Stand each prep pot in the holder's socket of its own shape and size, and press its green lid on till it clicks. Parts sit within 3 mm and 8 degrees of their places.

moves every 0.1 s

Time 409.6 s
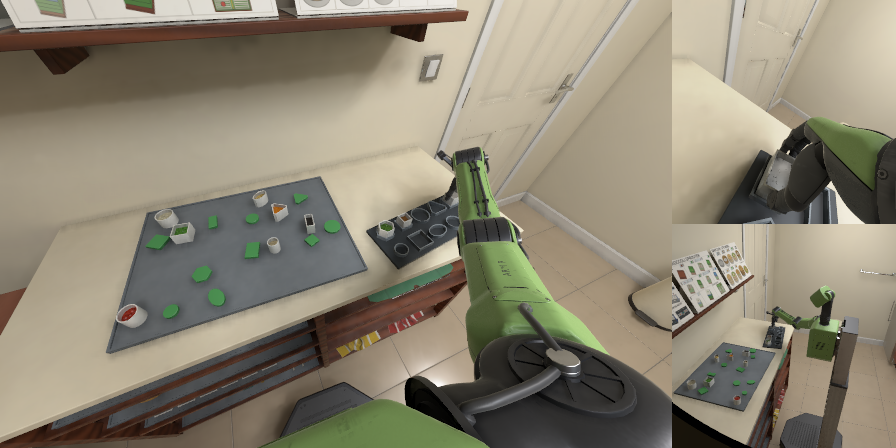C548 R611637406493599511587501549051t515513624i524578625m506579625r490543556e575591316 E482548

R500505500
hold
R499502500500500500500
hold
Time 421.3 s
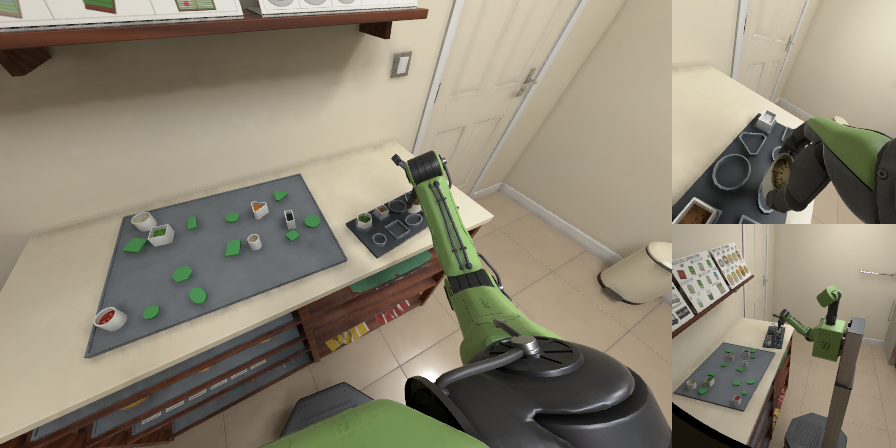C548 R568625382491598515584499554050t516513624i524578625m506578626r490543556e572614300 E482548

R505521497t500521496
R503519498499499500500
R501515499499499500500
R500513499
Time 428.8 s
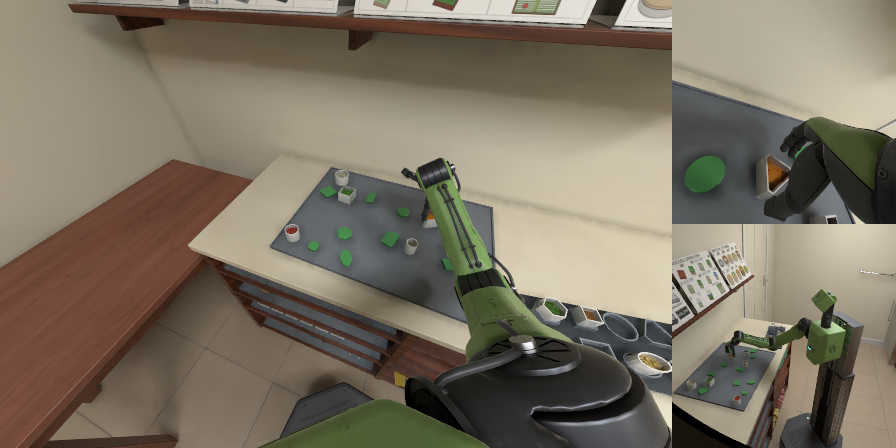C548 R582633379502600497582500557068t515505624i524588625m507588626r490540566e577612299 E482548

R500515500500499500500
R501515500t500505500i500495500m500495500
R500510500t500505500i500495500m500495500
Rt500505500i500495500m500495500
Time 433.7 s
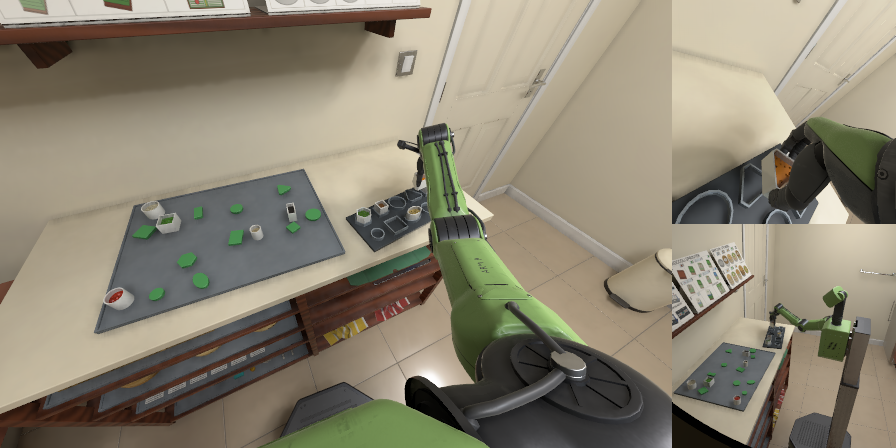C548 R578623412503600498551500586045t514516624i524576625m506576625r490543556e562593320 E482548

hold
hold
R496509500
R493518501500499501500
R493522501
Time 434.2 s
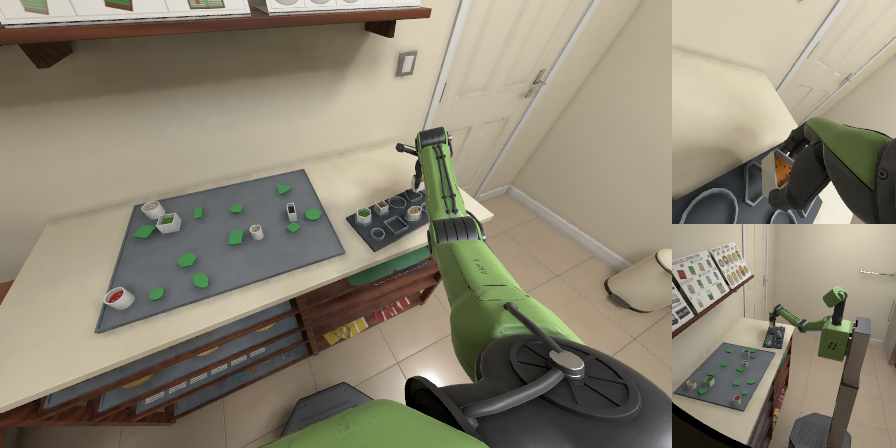C548 R577626412503600498551500586045t514516624i524576625m506576625r490543556e561594320 E482548

R496519501t502521496
R498516500
R499512500
R500511500
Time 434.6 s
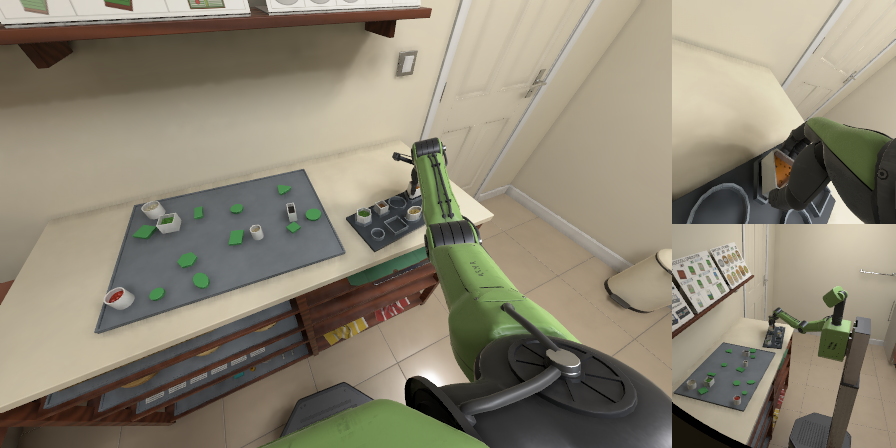C548 R575634412502600498550501587045t514516624i524576625m506576625r490543556e561596319 E482548

R500512500500500500500
R500511500
R499509500
R499505500
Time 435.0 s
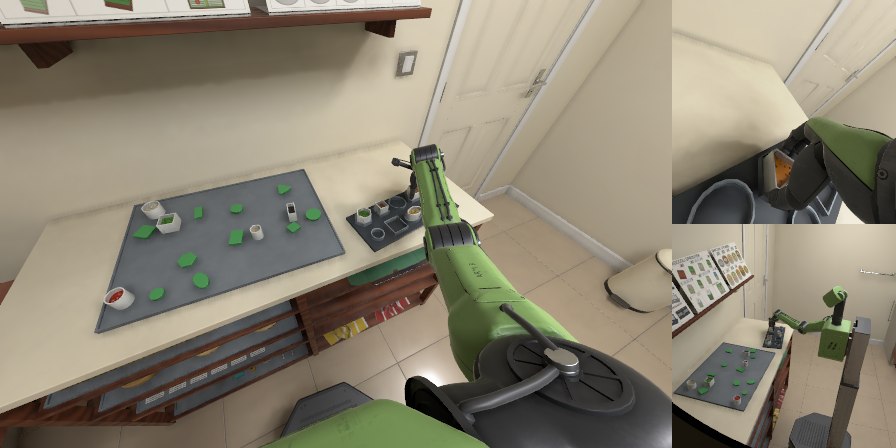C548 R575638412502600498550501587045t514516624i523576625m506576625r490543556e560597318 E482548

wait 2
R500501500t502516498i499492499m500492499
R500500500t501505500i500497500m500497500
Rt500499500i500501500m500501500
R500497500t500498500i500502500m500502500
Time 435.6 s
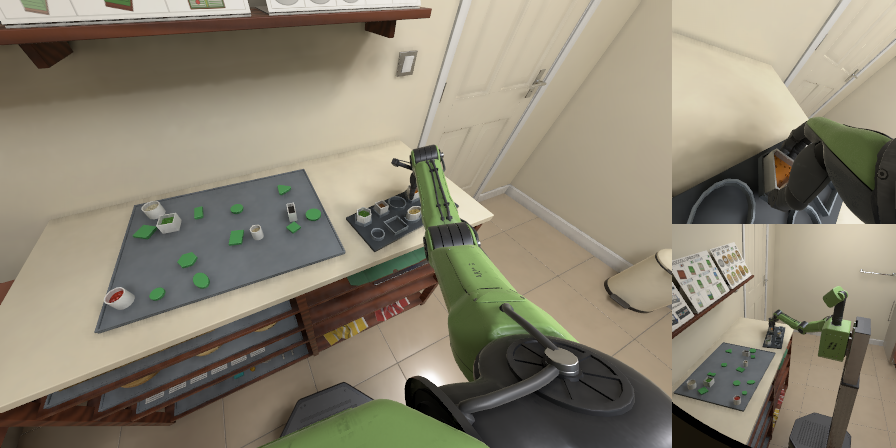C548 R575638412502600498550501587047t514515625i524576625m506577625r490543556e560597318 E482548

R500485500t500497500i500503500m500503500
R502472501501501500500t500496500i500504500m500504500
R511468504501504501500t500490500i500512500m500511500r500498504
R519474505501506502500t501490500i500512500m500512500r500499505
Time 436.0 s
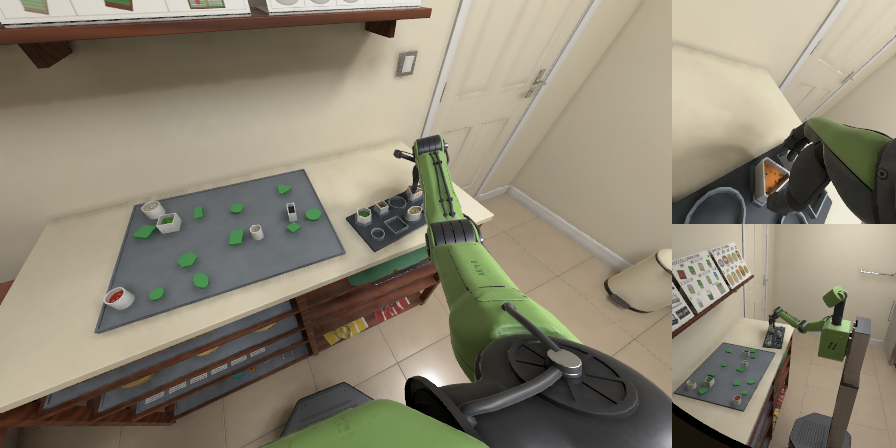C548 R577630413502600499552500586058t514509625i524583626m506583625r490543557e561594320 E482548

R516484505501505502500r500499505
Rr500499506
hold
R500500499r500499504
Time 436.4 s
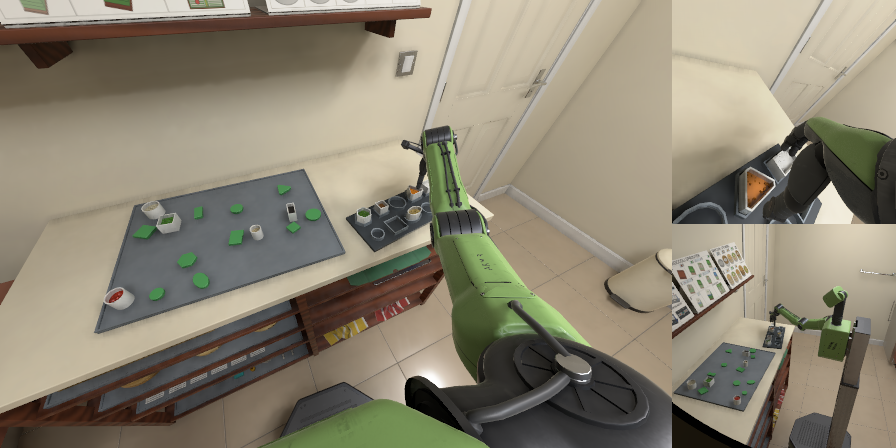C548 R581626414500600499555501583074t515502625i524591625m506591625r490541564e562590321 E482548

hold
hold
R501500500
R501500499
hold
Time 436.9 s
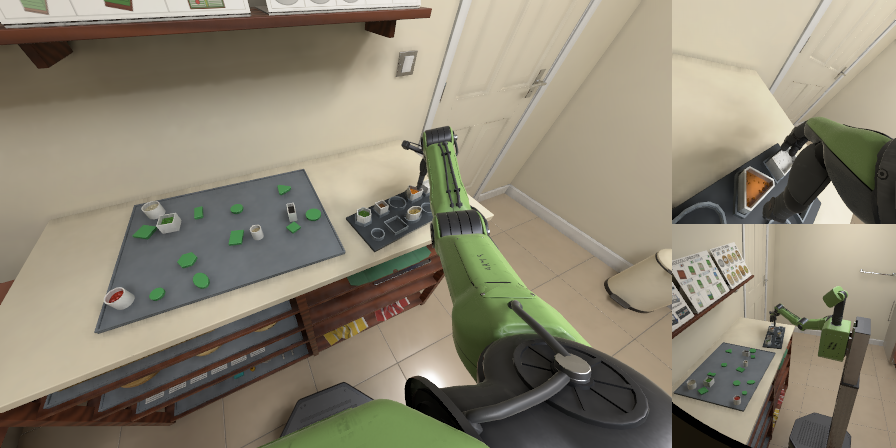C548 R581626414500600499556500583075t515502625i524591625m506591625r490540566e563590321 E482548

hold
R500500500500500500500
hold
B500500501
B501500507
B503500516
B506500527
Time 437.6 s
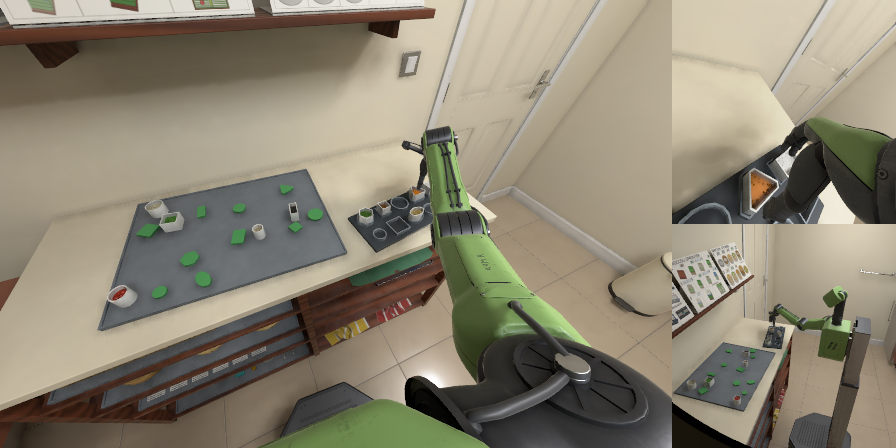C548 R581626414500600500556500583075t515502625i524591625m506591625r490540566e562591321 E482548

R498500501 B508500536
R498500501 B509500545
B510501553
B512501560
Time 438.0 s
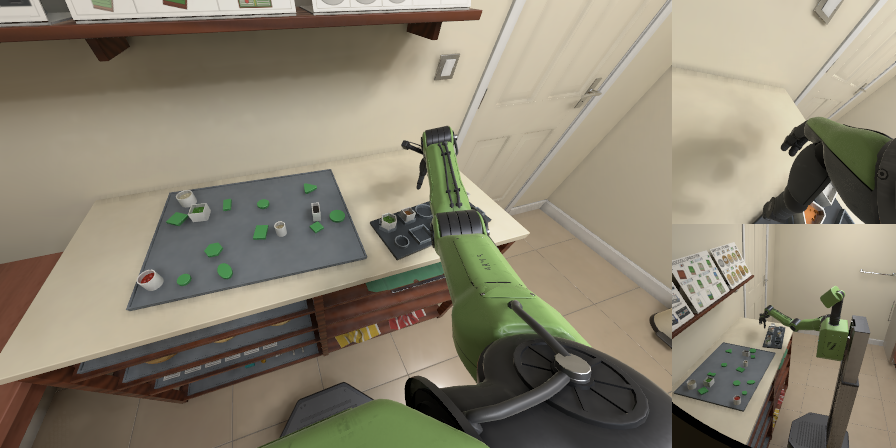C548 R581626414500600499556500583075t515502625i524591625m506591625r490540566e562590321 E482548

R498500500 B514501566
B515501572
B515501577
B516501582
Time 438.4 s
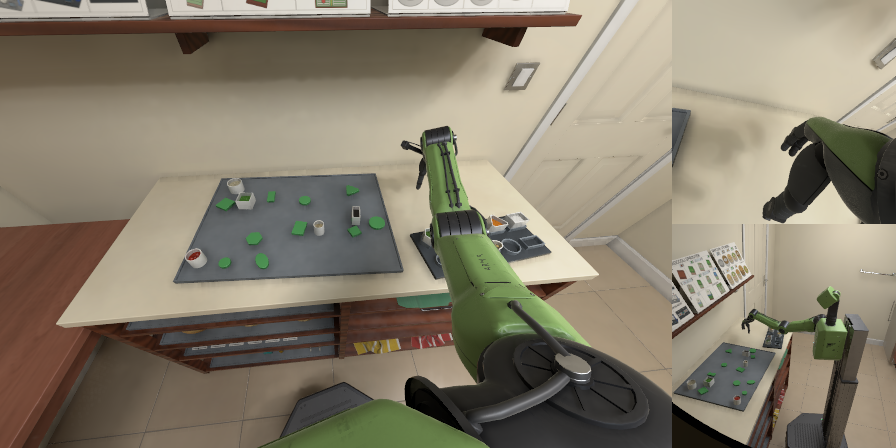C548 R581626414500600499555501583075t515502625i524591625m506591625r490540566e562590321 E482548

B517501584
R499499500 B518501586
B518502587
B517502587
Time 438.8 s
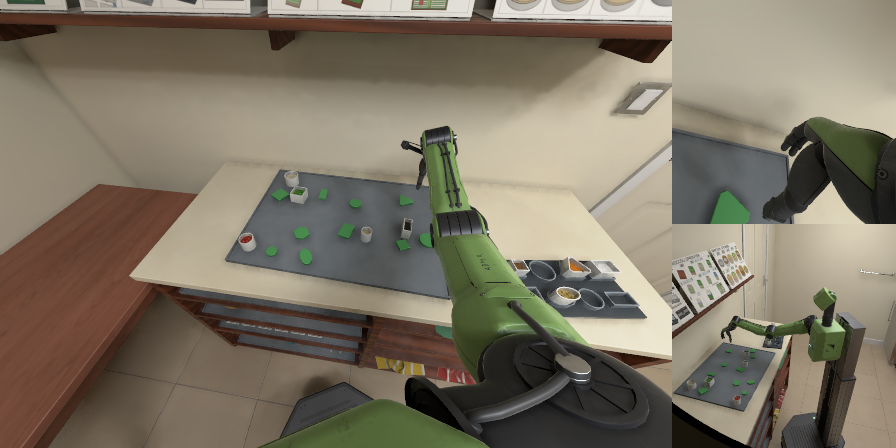C548 R581626414500600499555501583075t515502625i524591625m506591625r490540566e559590324 E482548

B517502585
B516502581
B516501578
B515501574
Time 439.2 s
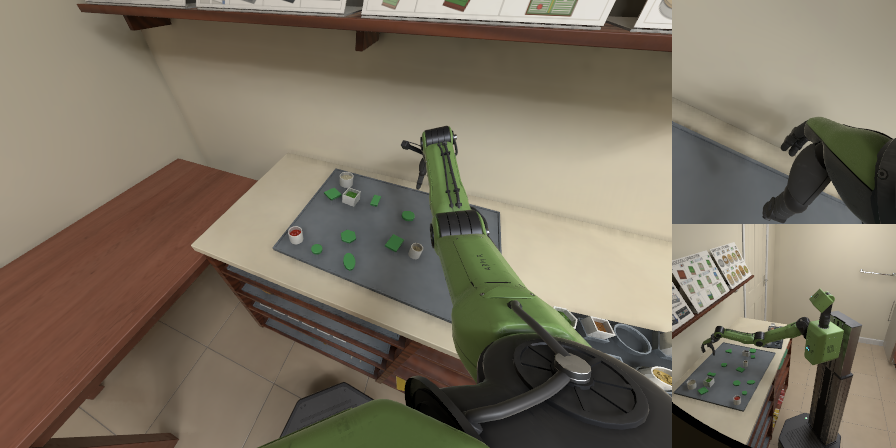C548 R581626414500600499555501583075t515502625i524591625m506591625r490540566e563590321 E482548

B514501569
B513501563
R500499499 B511501555
B510501548
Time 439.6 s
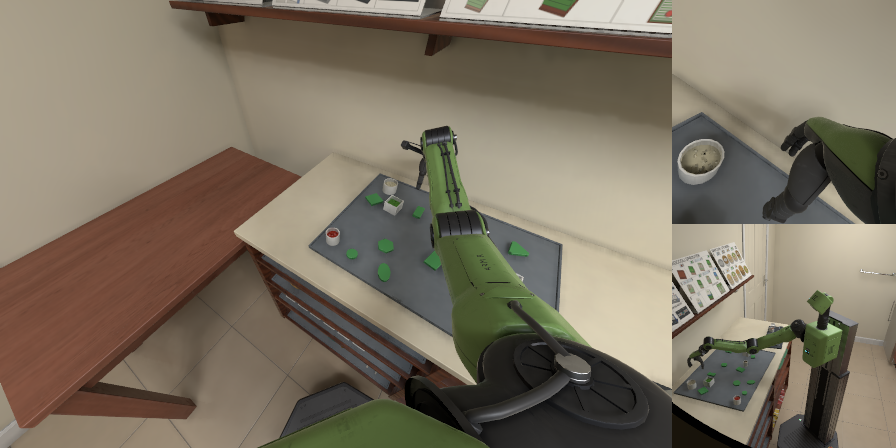C548 R581626414500600499555500583075t515502625i524591625m506591625r490540566e561591322 E482548

R501500500 B508501539
B506501530
R501500500 B504501521
R501499499 B502501512
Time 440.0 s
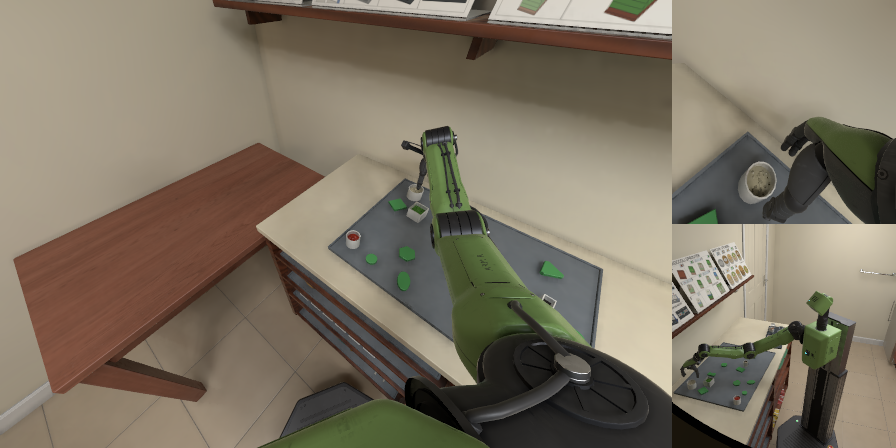C548 R581626414500600499556500583075t515502625i524591625m506591625r490540566e562591321 E482548

R502499499
hold
hold
hold
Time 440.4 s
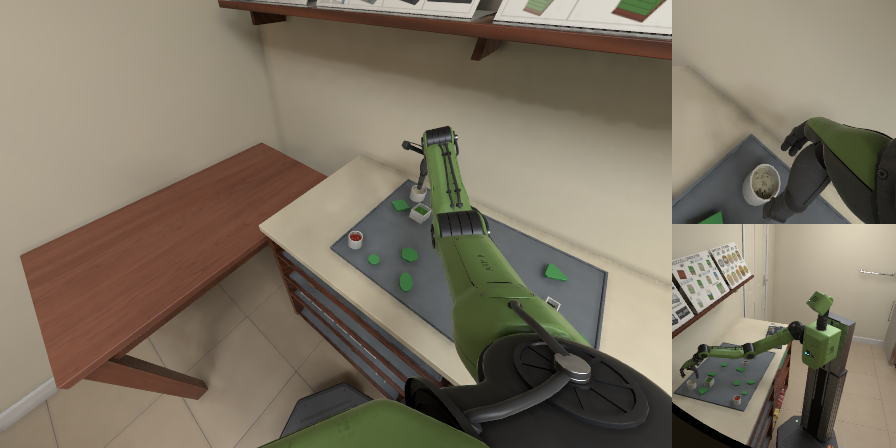C548 R582626414500600499556500583075t515502625i524591625m506591625r490540566e563591321 E482548

hold
R499508500 B500500500
R498516500
R498520500
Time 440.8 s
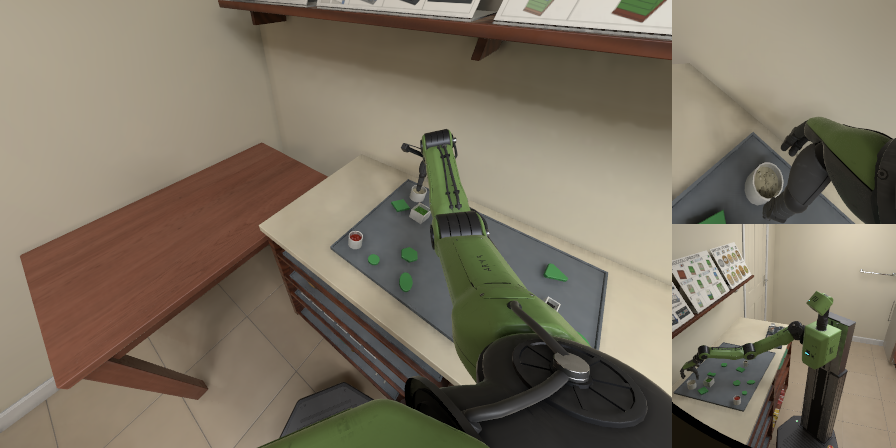C548 R581629414500600499556500583075t515502625i524591625m506591625r490540566e563591321 E482548

R498516501501499500500
R498510501
hold
hold
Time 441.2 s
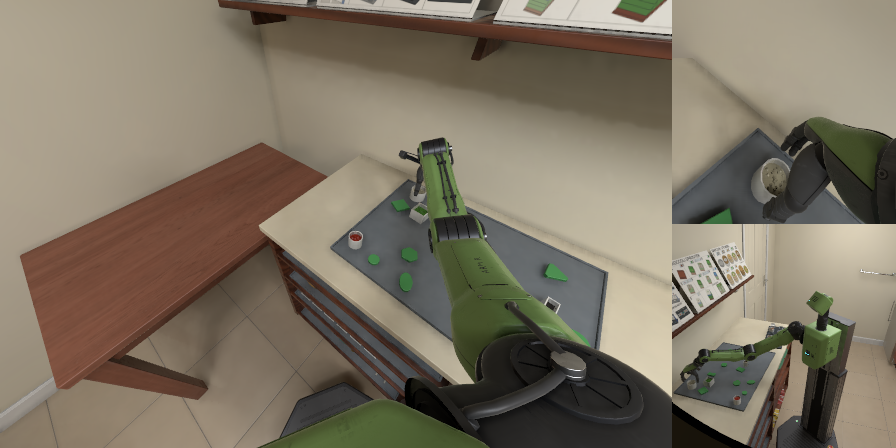C548 R581634414500600500555500584075t515502625i524591625m506591625r490540566e562593320 E482548

hold
hold
hold
R499499500
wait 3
R500508500t500504500i500495500m500495500
R501515499
R500515499499500500500t500504500i500495500m500495500
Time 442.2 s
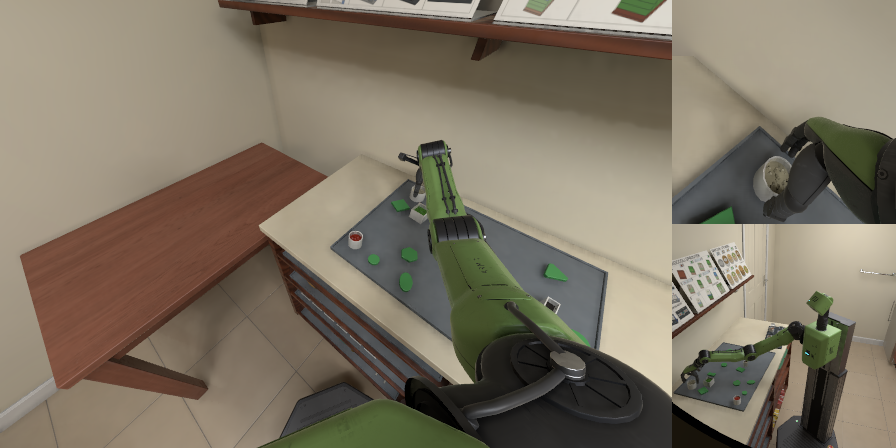C548 R581636414500600500555500584068t515504625i524587625m506588625r490540566e562594320 E482548

R500510500t500504500i500495500m500495500
Rt500504500i500495500m500495500
Rt500504500i500495500m500495500
Rt500504500i500495500m500495500
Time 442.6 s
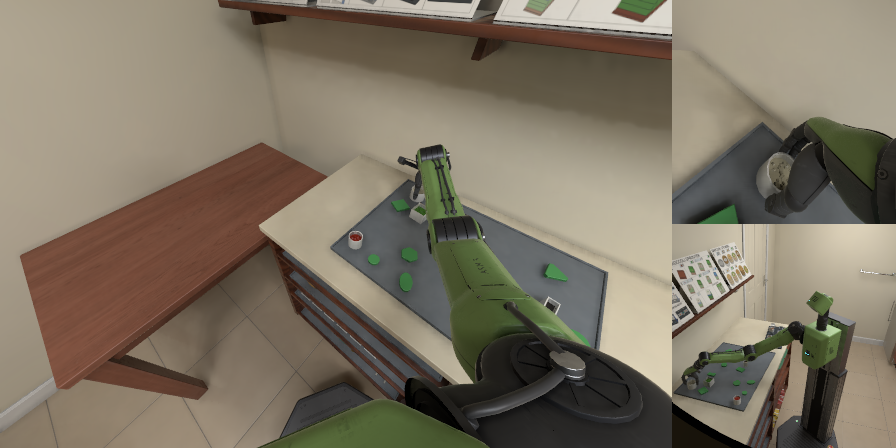C548 R581639414500600500555500584058t515509625i523582625m506582625r490540566e562593320 E482548

Rt500504500i500495500m500495500
Rt500504500i500495500m500495500
Rt500499500i500499500m500498500
Rt500507499i500497499m500497499r500500499
R500498500t501516498i500494499m500494498r500500497
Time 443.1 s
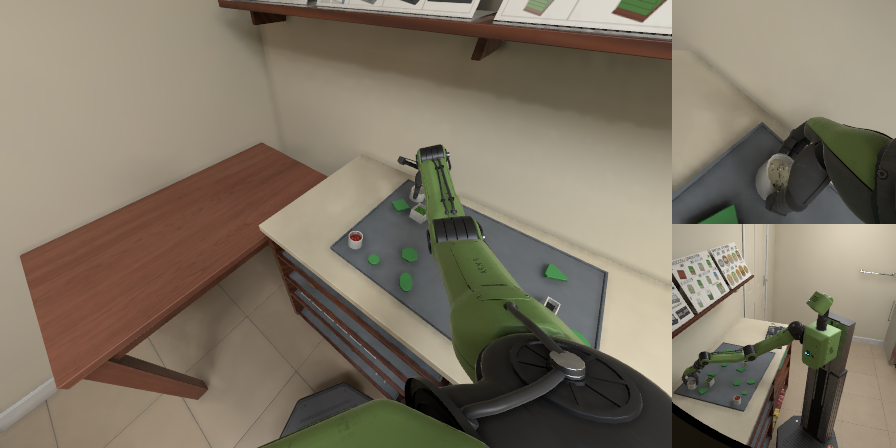C548 R581639414500600500555500584052t515511624i524578625m506578625r490540566e562594320 E482548

R500488500500501500500t501522497i499491499m500491498
R500475498r500500497
R500464490500505500500t501521497i499488499m500489498r500500497
R499462479500509500500i499488498
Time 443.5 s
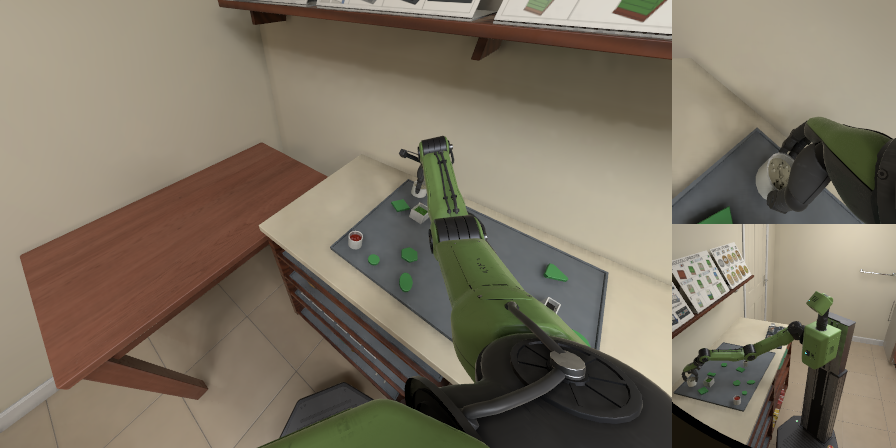C548 R581631413500600500557500582049t515513624i524578625m506577625r490540562e563594319 E482548

R500473465500513500500m500489497r500500497
R499487455500515500500
R499497454499514500500r500501497
R499499460499512499500
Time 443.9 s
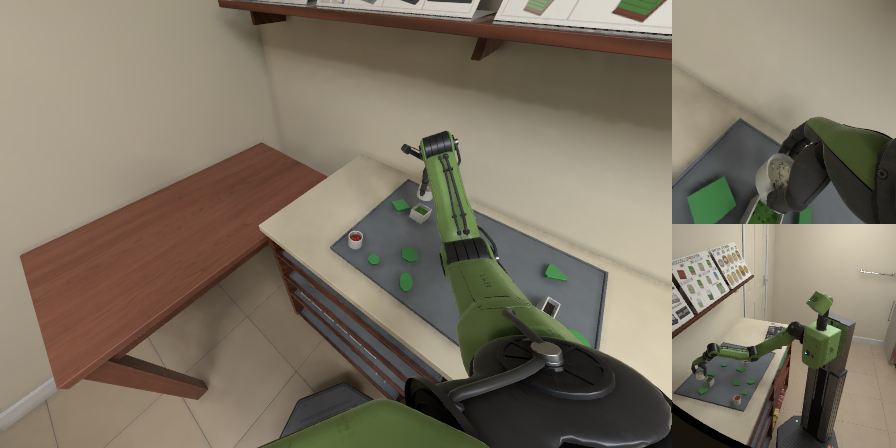C548 R580623397500600500571500570049t515513624i524577625m506577625r490541559e570603311 E482548

R499500476499507500500
R500500490499503500500r500501498
hold
hold
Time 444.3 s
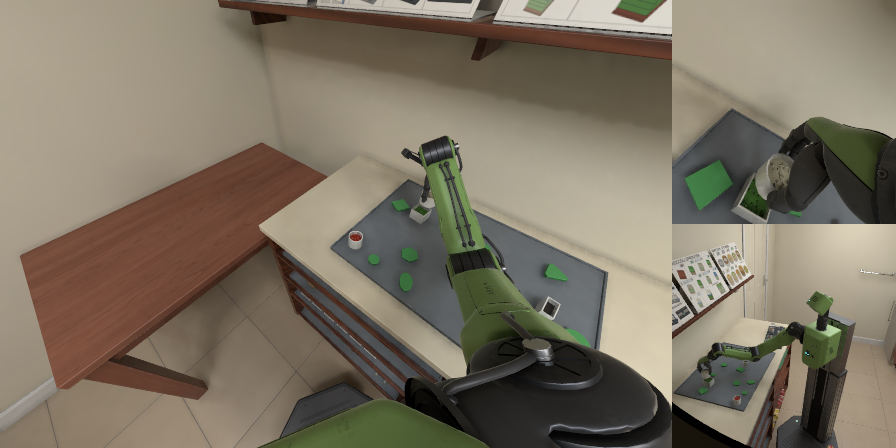C548 R580623391500600500576500565049t515513624i524577625m506577625r490542556e572605307 E482548

hold
B499500495
B498500487
B497500476
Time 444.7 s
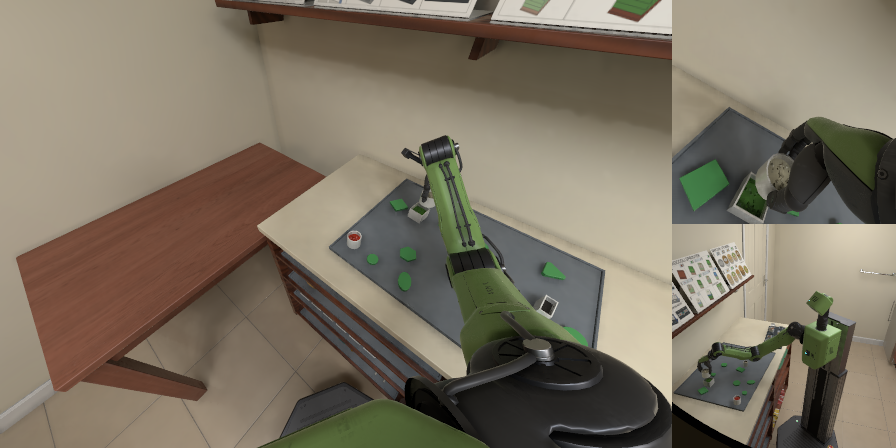C548 R580623391500600499576500565049t515513624i524577625m506577625r490542556e573605307 E482548

B496500466
B494500457
R501499499 B493500448
R501499499 B492500441
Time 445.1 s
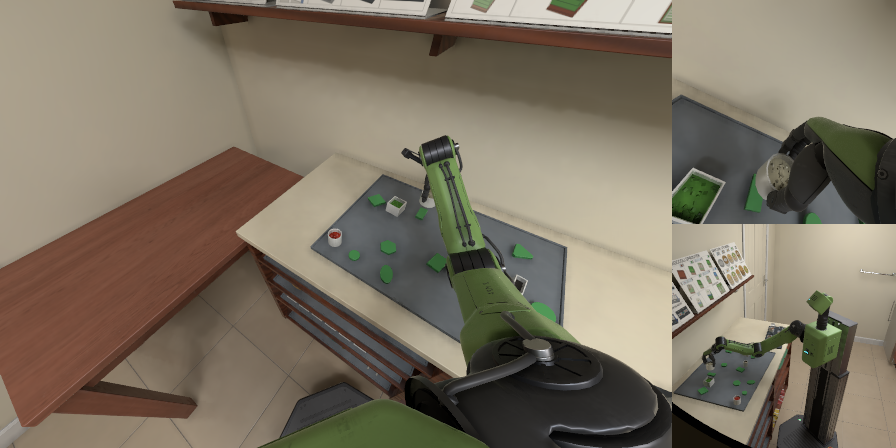C548 R580623391500600499576500565049t515513624i524577625m506577625r490542556e572605307 E482548

B491501433
R501500500 B490501428
R501499499500501500500 B490501423
B490501420
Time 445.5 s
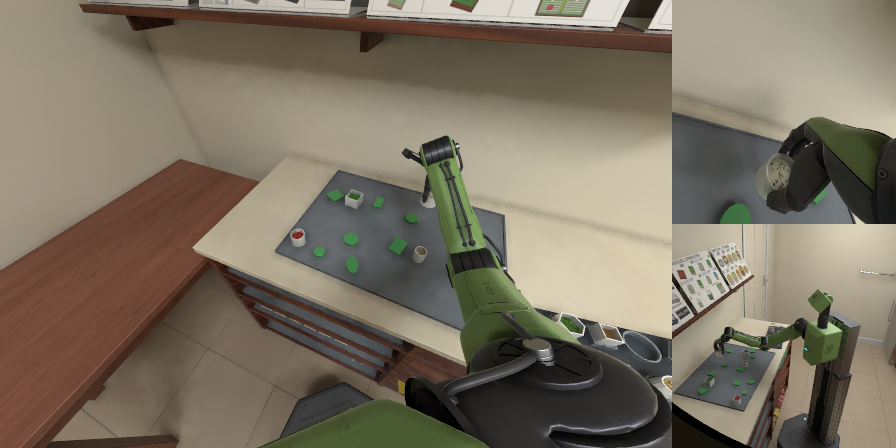C548 R581624391501600499576500565049t515513624i524577625m506577625r490542556e575605305 E482548

B489501416
B489501415
B488501414
B489501415
